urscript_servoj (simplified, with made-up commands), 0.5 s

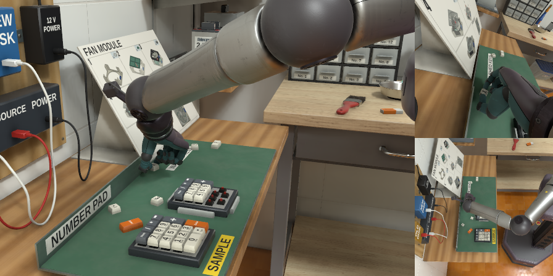R joints -57 99 -66 75 48 44 105, 624 64 21, 32 -1 -95, -4 -100 0, 6, tips 17 31 106, 18 60 108, 7 43 71, -9 40 63, -21 39 57. Torso joints 858. Base. Camera 106 791 398, 44 -83 -33, -88 -47 1
servoj([-0.9965, 1.7232, -1.1581, 1.3116, 0.8460, 0.7761, 1.8311])
rq_move(239)
set_thumb([0.017, 0.031, 0.106])
set_index([0.018, 0.060, 0.108])
set_middle([0.007, 0.043, 0.071])
set_ring([-0.009, 0.040, 0.063])
set_little([-0.021, 0.039, 0.057])
set_torso([0.858])
set_base([0.000, 0.000, 0.0000])

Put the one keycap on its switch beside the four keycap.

servoj([-1.3855, 1.5450, -1.0346, 1.7940, 0.9228, 0.5351, 1.6351])
rq_move(246)
set_index([0.018, 0.057, 0.107])
set_ring([-0.010, 0.040, 0.063])
set_little([-0.021, 0.040, 0.056])
